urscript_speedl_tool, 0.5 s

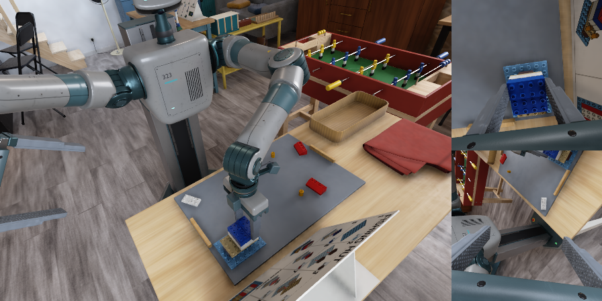R -349 345 342, 36 67 65, -39 74 -55, 128. L -1 650 414, 0 100 0, 57 0 -82, 63. Camera 732, -6 65 75, 100 10 0

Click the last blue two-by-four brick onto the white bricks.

speedl(in_tool([0.000, 0.000, 0.000, 0.00, 0.00, 0.00]), a=5) # right
rq_move(0) # right
speedl(in_tool([0.000, 0.000, -0.010, 0.00, 0.00, 0.00]), a=5) # left
rq_move(156) # left
